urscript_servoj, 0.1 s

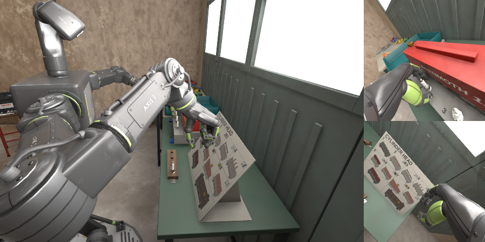R joints 103 81 -77 125 81 -84 44, 412 -325 1136, -1 0 -100, 100 1 -1, 25, tips 15 27 124, 24 67 126, 6 67 125, -10 40 66, -21 39 60. L joints 91 60 -113 94 38 -58 109, 583 407 922, 25 -6 -97, -67 -73 -13, 37, tips 16 -21 124, 24 -72 125, 5 -73 125, -10 -41 61, -22 -40 55. Torso joints 448. Base. Camera 204 -732 1403, 32 86 -40, 94 -34 3
servoj([1.8019, 1.4067, -1.3418, 2.1764, 1.4172, -1.4628, 0.7642]) # right
rq_move(189) # right
set_thumb([0.015, 0.027, 0.124]) # right
set_index([0.024, 0.067, 0.126]) # right
set_middle([0.006, 0.067, 0.125]) # right
set_ring([-0.010, 0.040, 0.066]) # right
set_little([-0.021, 0.039, 0.060]) # right
servoj([1.5930, 1.0537, -1.9670, 1.6341, 0.6709, -1.0164, 1.9009]) # left
rq_move(158) # left
set_thumb([0.016, -0.021, 0.124]) # left
set_index([0.024, -0.072, 0.125]) # left
set_middle([0.005, -0.073, 0.125]) # left
set_ring([-0.010, -0.041, 0.061]) # left
set_little([-0.022, -0.040, 0.055]) # left
set_torso([0.448])
set_base([0.000, 0.000, 0.0000])

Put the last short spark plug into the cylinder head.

rq_move(163) # left
set_thumb([0.016, -0.022, 0.125]) # left
set_middle([0.006, -0.072, 0.126]) # left
set_ring([-0.010, -0.041, 0.064]) # left
set_little([-0.022, -0.039, 0.057]) # left
set_base([0.000, 0.000, 0.0005])
